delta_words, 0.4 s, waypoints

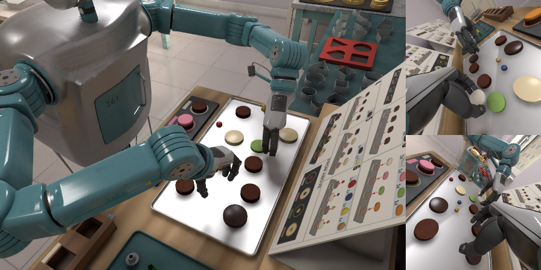R 0 534 392, 0 100 0, 73 0 68, 56, tips 15 11 125, 21 82 125, 4 82 125. L 142 555 531, 0 100 -1, 25 1 97, 39, tips 15 -20 124, 21 -73 125, 4 -74 125. Base. Camera 1403, -4 70 72, 100 6 0

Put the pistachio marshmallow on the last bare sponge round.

R right 35 down 7 away 48 tipaway 0 open 1t500500500m500500500 L left 54 up 18 away 56 tipaway 0 close 15t500494499i500504499m500503499 B500500500
